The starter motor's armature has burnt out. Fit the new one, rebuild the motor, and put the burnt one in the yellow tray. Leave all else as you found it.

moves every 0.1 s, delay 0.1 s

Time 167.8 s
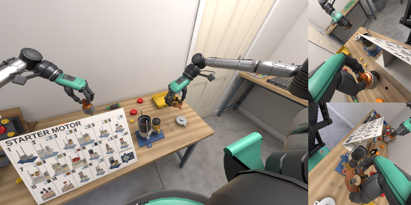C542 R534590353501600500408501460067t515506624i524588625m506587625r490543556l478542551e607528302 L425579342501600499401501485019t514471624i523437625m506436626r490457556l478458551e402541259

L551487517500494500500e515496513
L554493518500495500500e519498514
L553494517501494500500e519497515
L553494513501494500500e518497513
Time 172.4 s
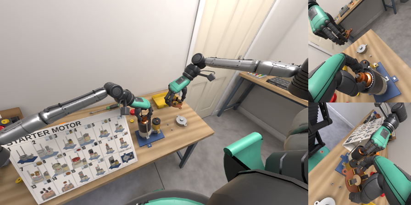C542 R534590353501600500408501460067t515506624i524588625m506587625r490543556l478542551e606528303 L494602334502600500408502460021t514472624i524437625m506436625r490457556l478458551e412552266

L500500500t500501500i499498500m500498500
Lt500502500i500498500m500498500
L500498499t500505500i500494500m500494500r500501501l500501501
L500492499t501509500i500490500m500491500r500500503
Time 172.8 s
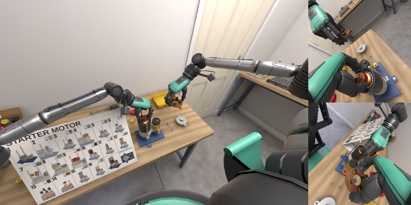C542 R534590353501600500408501460067t515506624i524588625m506587625r490543556l478542551e606528302 L494602334502600500408501460026t514475624i524434626m506433626r490457556l478458551e412552266

L500484500t501506500i500492500m500493500r500501504l501502505
L500473500r500501503l501501504
L500463500r500503504l501502504e498481503
L500454500r500502504l500500504e498477503
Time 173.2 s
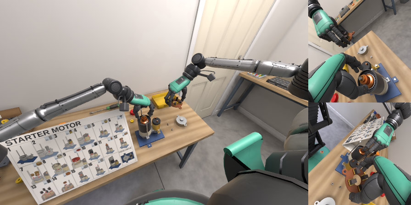C542 R534590353501600500408501460067t515506624i524588625m506587625r490543556l478542551e606528302 L494594334502600500408501460041t515482624i524425626m506425626r490458560l479461555e412547266

R499499499 L499449499500499500500r500502503e499476503
R493499496 L492448498r500500502l500500502e496476500
R485498493 L481452496499499500500r500500502l501500501
R478497490 L467465493499498500500
